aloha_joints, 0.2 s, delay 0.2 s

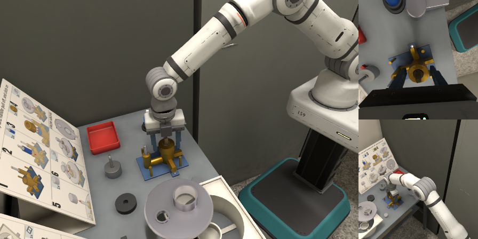R joints 18 49 77 -1 54 -79, 676 -198 71, 0 -1 -100, -88 47 0, 62. Torso joints 498. Base. Camera 975 290 633, -46 -63 -63, -80 60 -3
[0.308, 0.854, 1.349, -0.010, 0.941, -1.385, 0.57, 0.498, 0.000, 0.000, 0.000]

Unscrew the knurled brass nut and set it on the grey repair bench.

[0.306, 0.858, 1.345, -0.016, 0.945, -0.440, 0.57, 0.498, 0.000, 0.000, 0.000]
